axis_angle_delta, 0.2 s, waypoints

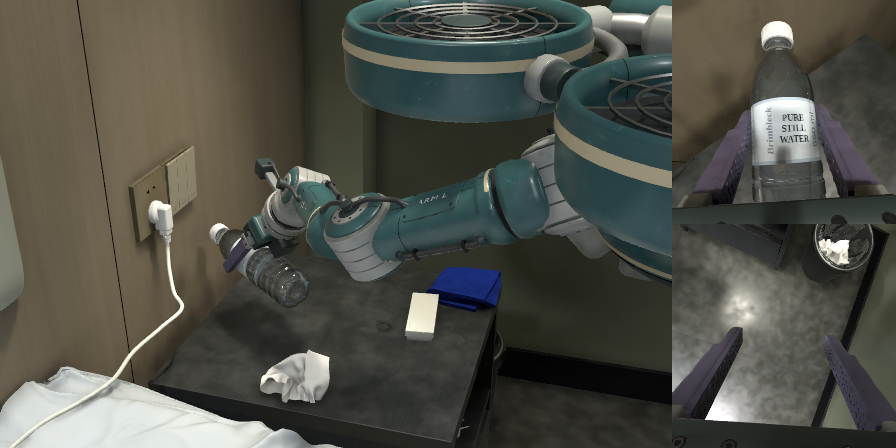R 276 -307 653, 30 28 -91, 86 -49 13, 80. L 569 339 594, 67 16 -72, 21 -98 -2, 56. Camera -545 724 1199, 81 -40 -42, -45 -90 -2

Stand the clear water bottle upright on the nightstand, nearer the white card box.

right position: 0.1 0.0 0.0; rotation: 0.12 -0.77 -0.63 0.1
left position: -1.1 -1.1 0.4; rotation: 0.33 -0.72 0.61 8.6; gripper: 4.6
